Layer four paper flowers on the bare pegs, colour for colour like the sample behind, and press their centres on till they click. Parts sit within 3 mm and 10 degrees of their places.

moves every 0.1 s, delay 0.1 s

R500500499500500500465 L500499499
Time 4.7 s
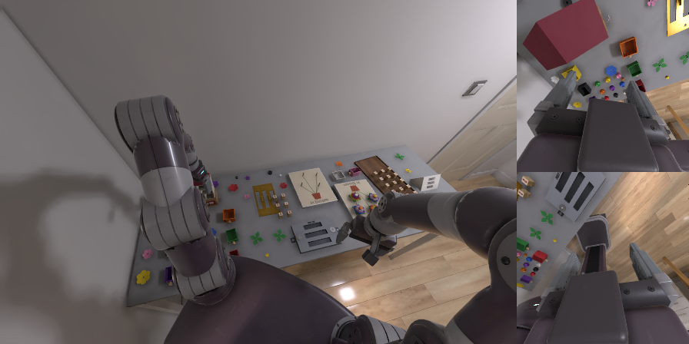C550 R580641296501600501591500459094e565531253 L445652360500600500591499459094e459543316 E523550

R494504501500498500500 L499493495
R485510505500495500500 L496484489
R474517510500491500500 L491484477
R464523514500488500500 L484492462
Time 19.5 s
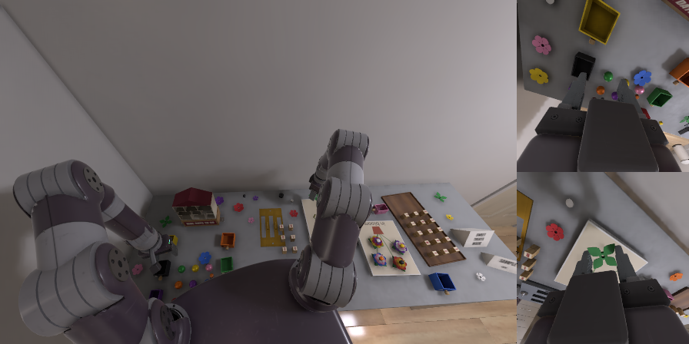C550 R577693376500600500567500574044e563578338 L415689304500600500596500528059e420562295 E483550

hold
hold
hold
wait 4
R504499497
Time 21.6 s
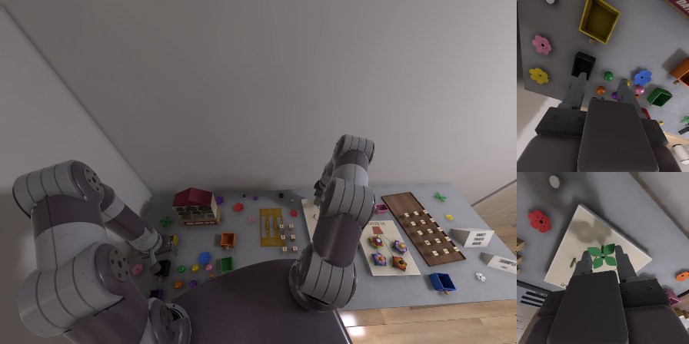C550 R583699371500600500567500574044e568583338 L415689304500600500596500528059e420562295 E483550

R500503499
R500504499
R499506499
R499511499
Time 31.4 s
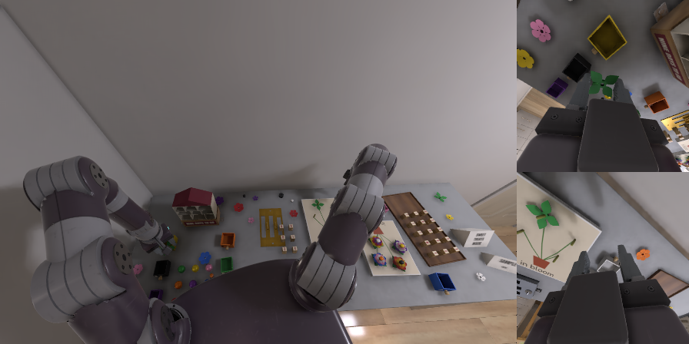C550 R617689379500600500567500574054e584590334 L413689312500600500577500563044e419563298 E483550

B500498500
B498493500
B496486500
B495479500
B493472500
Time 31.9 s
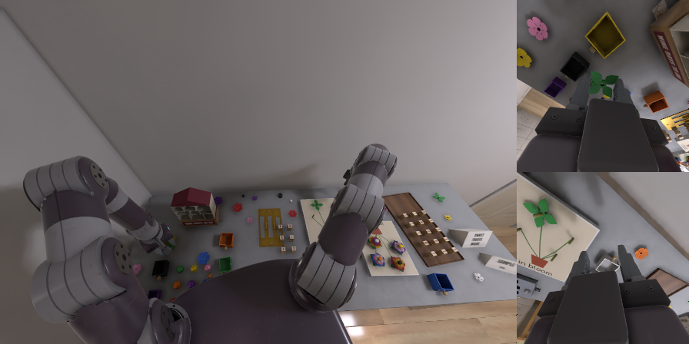C550 R617689379500600500567500574054e587590334 L414689312500600500577500563044e422563298 E483550

B491465500
B489458500
B488453500
B487448500
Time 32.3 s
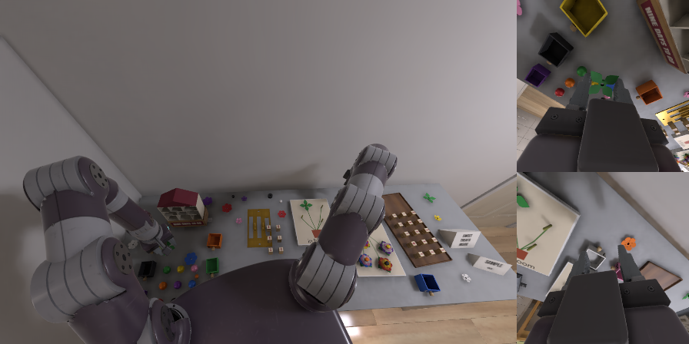C550 R617689379500600500567500574054e588590334 L414689312500600500577500563044e423563298 E483550

B486444500
B485440500
B484437500
B484434500
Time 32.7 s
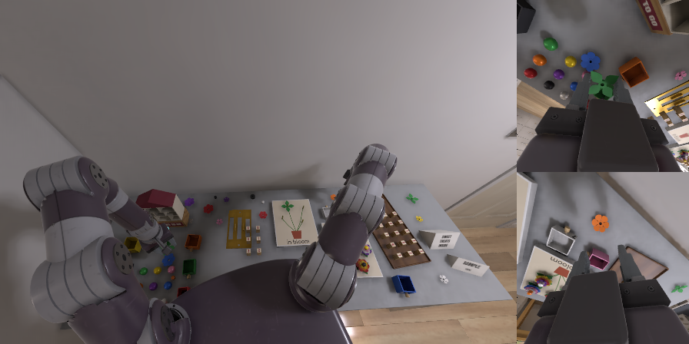C550 R617689379500600500567500574054e588590334 L414689312500600500577500563044e424563298 E483550

L500499499 B483433500
B483432500
B483432500
B483433500
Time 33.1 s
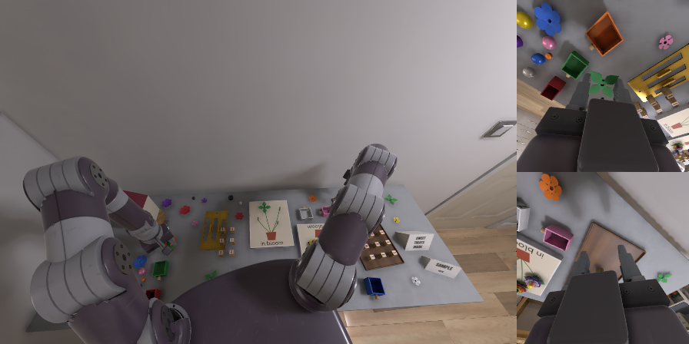C550 R617689379500600500567500574054e588590334 L413689312500600500577500563044e423563299 E483550

B484435500
B485438500
B485441500
B486445500
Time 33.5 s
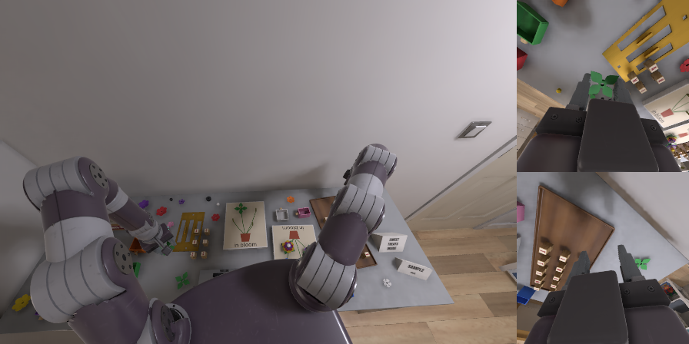C550 R616689379500600500567500574054e587590334 L413689312500600500577500563044e422563298 E483550

B487450500
B489455500
B490461500
B492467500
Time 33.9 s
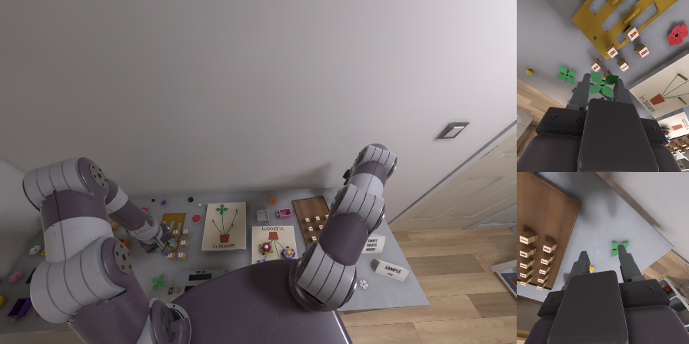C550 R616689379499600500567500574054e585590334 L413689312500600500577500563044e420563298 E483550

B493474500
B495481500
R498498498 B497488500
hold
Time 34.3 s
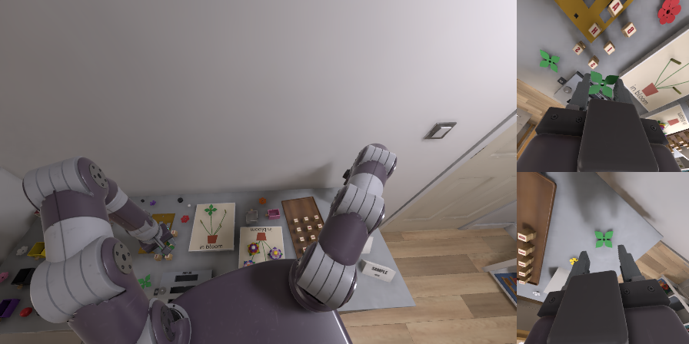C550 R616689379499600500567500574054e583589334 L412689312500600500577500563044e418563298 E483550

hold
hold
L505500510500499500500
L512500522500498500500
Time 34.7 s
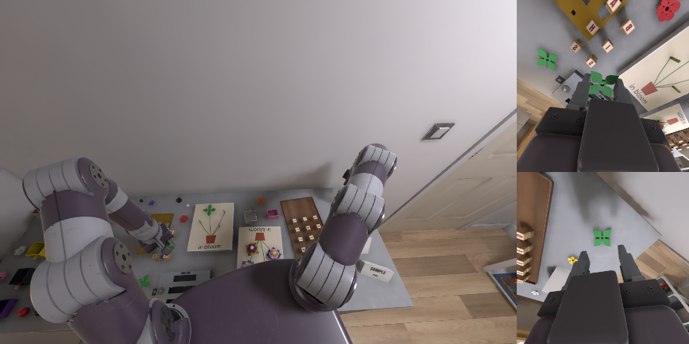C550 R617689379500600500567500574054e585590334 L414689313500600500577500564044e421563299 E483550

L517501534500497500500
L520502542500495500500
L521502546500495499500
L521502546501495499500
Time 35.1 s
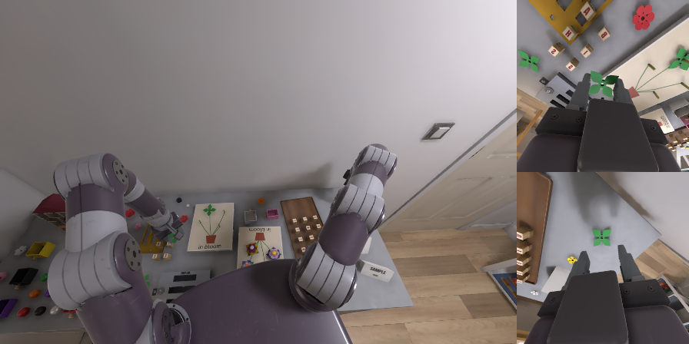C550 R616689379500600500567500574054e584590334 L421690328499600499573501568044e429567307 E483550

L521503546501495499500
L520503543501496500500
L515506532501497500500
L509510518501497499500
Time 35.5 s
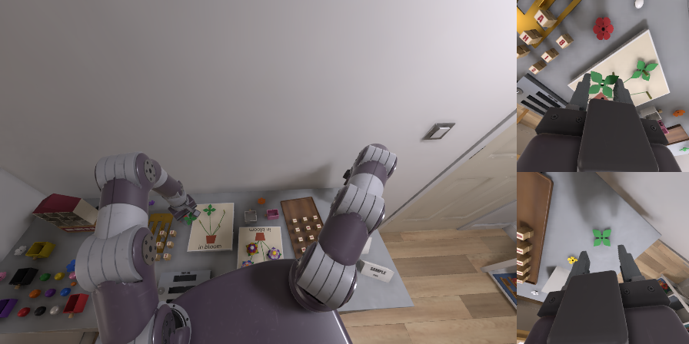C550 R616689379500600500567500574054e584590333 L430692348499600500569501573044e437574313 E483550

L503507507
L500502501
hold
hold
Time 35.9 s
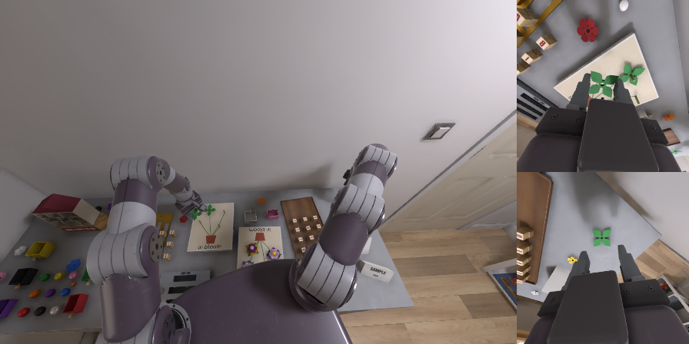C550 R616689378500600500567500574054e584590333 L432694351500600500567500574044e437577315 E483550

hold
hold
L500499499
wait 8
L504505493
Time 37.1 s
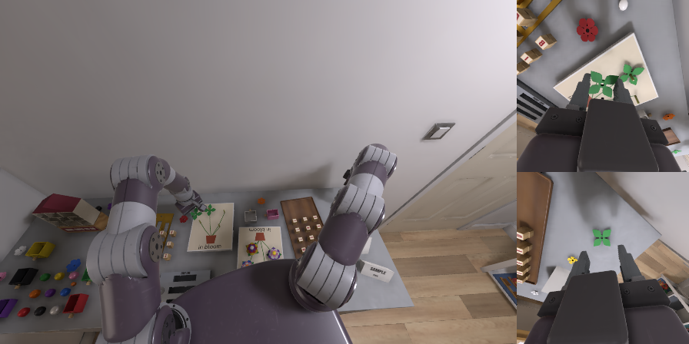C550 R616689379500600500567500574054e584590333 L432694351500600500567500574044e437577315 E483550

L508510489
L507511489
L504509492
L501507495
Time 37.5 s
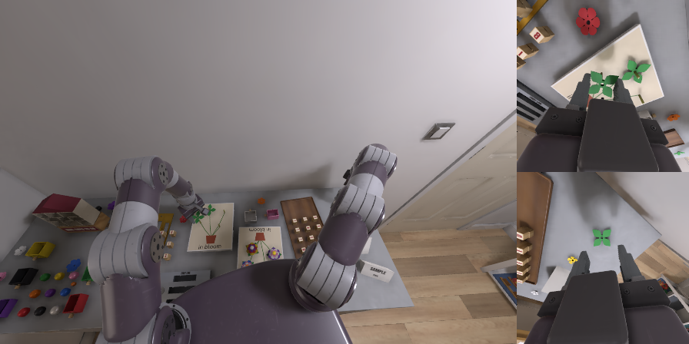C550 R616689379500600500567500574054e584590333 L435698348500600500567500574044e438579315 E483550

L500505498
hold
hold
hold
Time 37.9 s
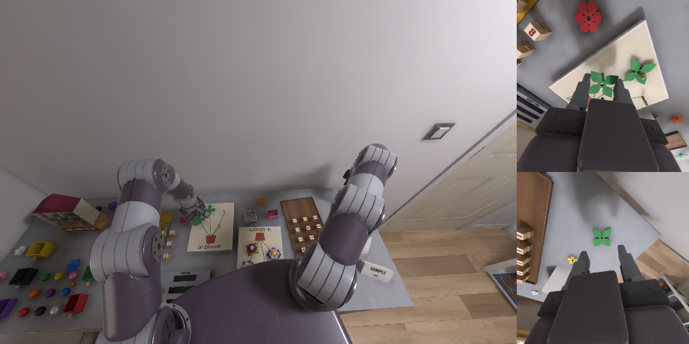C550 R616689379500600500567500574054e584590333 L435700347500600500567500574044e439580316 E483550

L499501499
L499502499
L499503499
L500503499
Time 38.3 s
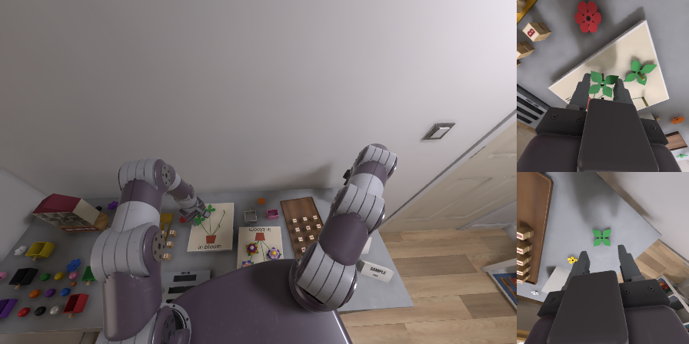C550 R616689379500600500567500574054e584590333 L435701347500600500567500574044e438581316 E483550

L500504499
L500505499
L499511498
L499515499
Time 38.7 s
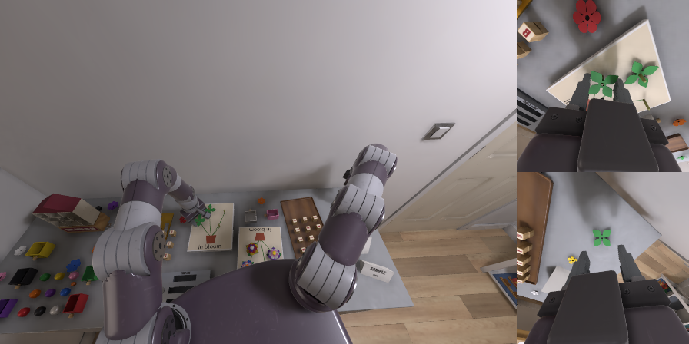C550 R616689379500600500567500574054e584590334 L435705347500600500567500574044e438584317 E483550

L499513499
L500507499
L500502499
hold
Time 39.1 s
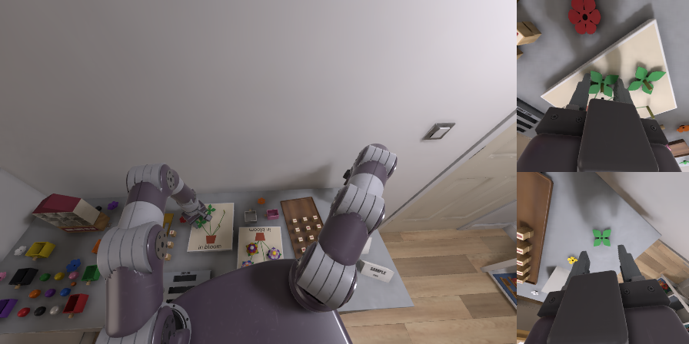C550 R616689378500600500567500574054e584590333 L435709347500600500567500574044e438587318 E483550

hold
hold
R499499499500500500505 L499499499500500500510
hold
hold
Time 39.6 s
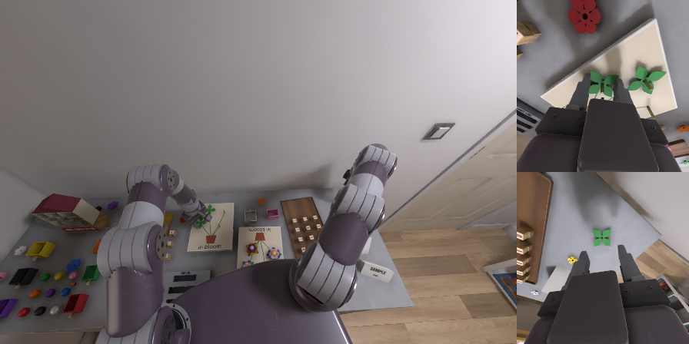C550 R616689379500600500567500574059e584590333 L435709347500600500567500574054e438587318 E483550

hold
L499498499
R499502498500504500500 L499487499
R500505498500509500500 L499474498
R500509498500513500500 L495463492
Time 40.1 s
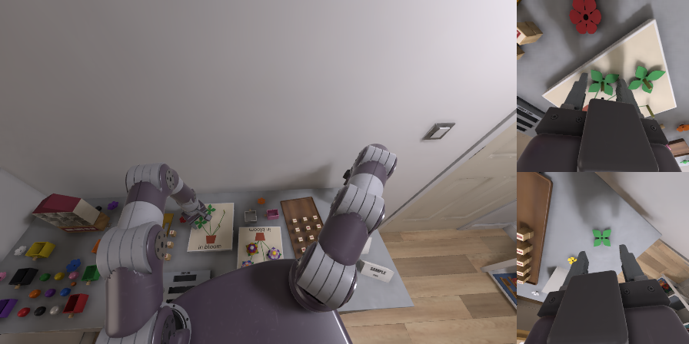C550 R616690378499600500570500572059e584591334 L435705347500600500567500574054e438582316 E483550

R500512499500516500500 L489460484
R500513499500517499500 L480471472
R500512499500517499500 L472487462
R499513498500517499500 L468496457
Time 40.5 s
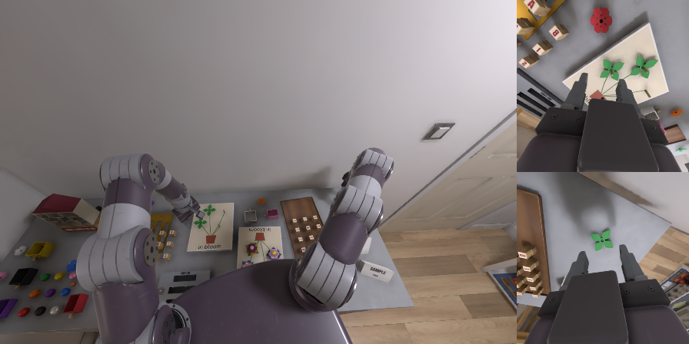C550 R617696378500600500585500553059e584596335 L429691339500600501567499574054e432569309 E483550

R499512499500517500500 L467498455
R499511498500513500500 L467498455
R500509499501508499500 L467498455
L467498455
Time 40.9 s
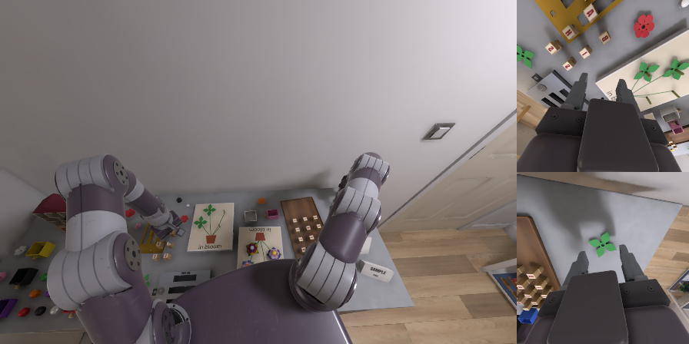C550 R617701378500600500594500533059e585601335 L415690321501600501567499574054e420565300 E483550

R500500499500501500500 L467499455
L468499454
L468499455
L470499457499500501500
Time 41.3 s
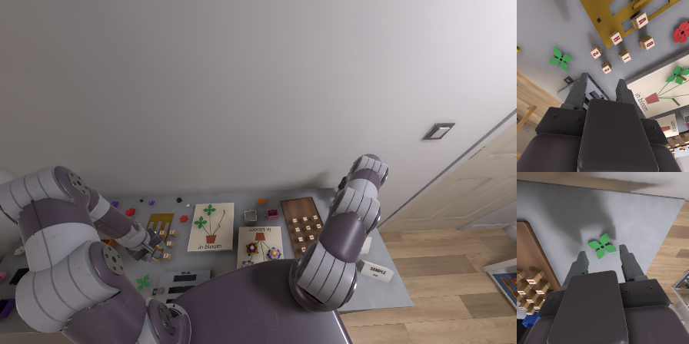C550 R617702379500600500595500531059e585601335 L401689302501600501567499574054e408563288 E483550

L472499461
L477499468
L483499477
L491500487
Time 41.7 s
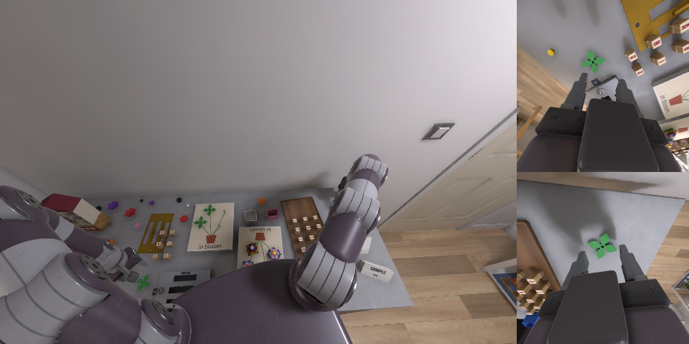C550 R617702379500600500595500531059e586601335 L390689288500600500567500574054e400563279 E483550

L497500495
hold
hold
hold
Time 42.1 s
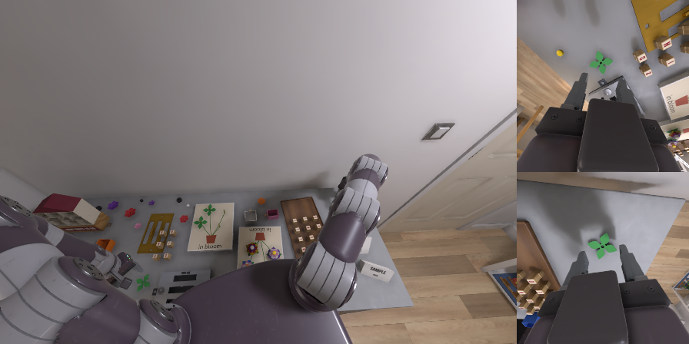C550 R617702379500600500595500531059e585601335 L388689286500600500567500574054e399563278 E483550

hold
R500498499
hold
hold
hold
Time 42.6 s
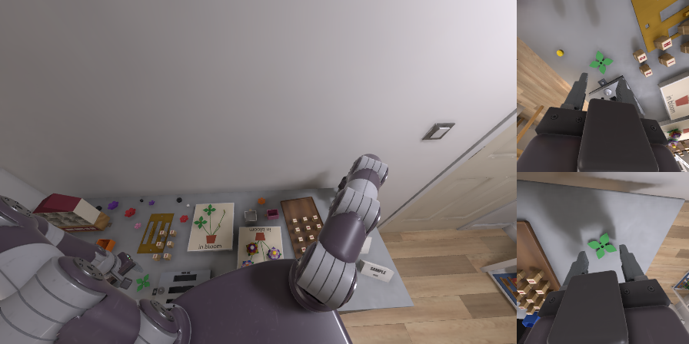C550 R617702379500600500595500531059e586601335 L388689286500600500567500574054e399563278 E483550

R500500498500508500500
R500501498500515500500
R499502498500518500500
R499502499500518500500
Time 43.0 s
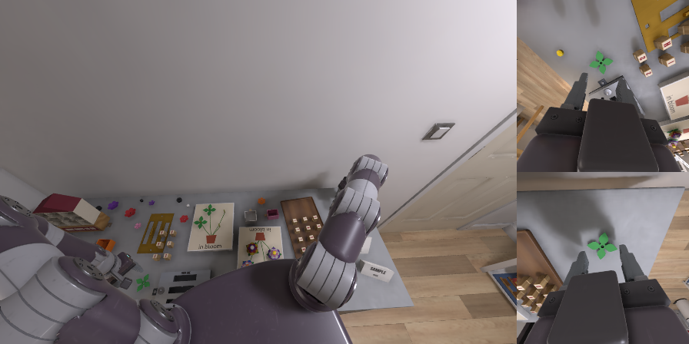C550 R617703378500600500599500513059e586602335 L388689286500600500567500574054e399563278 E483550

R500502499500518500500
R500502499500518500500
R500502498500518499500
R499502498500517499500
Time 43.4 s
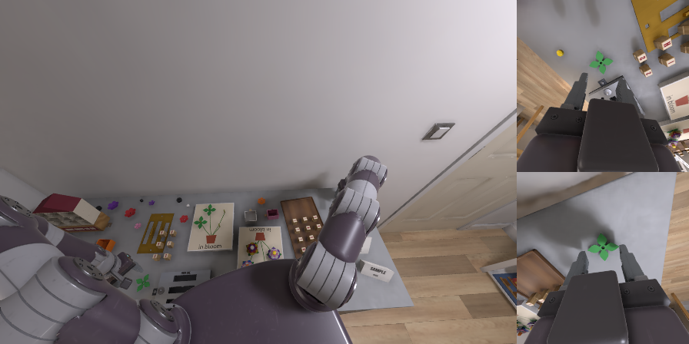C550 R617705378500600500599500486059e586603335 L388689286500600500567500574054e399563278 E483550

R499501499501517500500
R500501499501518500500
R500502498500518500500
R500502498500517500500
